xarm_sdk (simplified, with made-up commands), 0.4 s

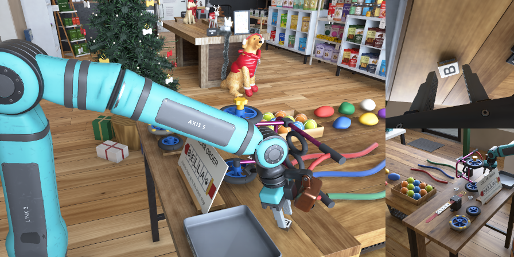R 694 1 35, 30 -7 -95, 65 75 15, 39. Camera 378 -570 598, 11 89 -44, 99 -13 -1
arm.set_servo_cartesian([693.9, 1.3, 34.6, 171.1, 15.8, 136.7])
arm.set_gripper_position(305)

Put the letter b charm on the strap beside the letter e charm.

arm.set_servo_cartesian([698.4, 0.4, 19.7, 171.1, 15.8, 136.7])
